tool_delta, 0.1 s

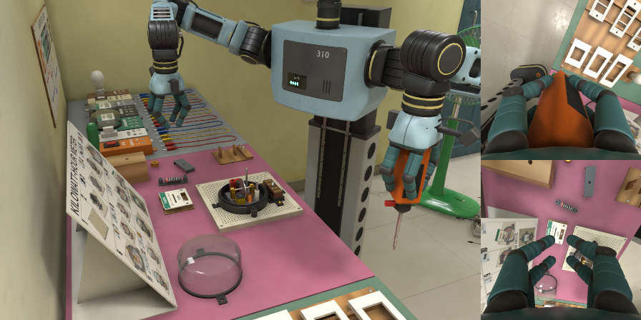R -190 385 1001, -3 100 4, 82 0 57, 16, tips 18 -16 131, 19 16 131, -19 16 131, -19 -16 131. L 279 354 604, 0 100 0, -72 0 -69, 19, tips 19 17 130, 19 -18 130, -19 -17 130, -19 17 130. Base. Camera 612, -1 45 89, 100 1 0

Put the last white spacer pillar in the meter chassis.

R574456479500504501501t500500500i500500500m500500500r500501500 L500500499500500500485t499473486i502543468m502542469r502457468 B500500500
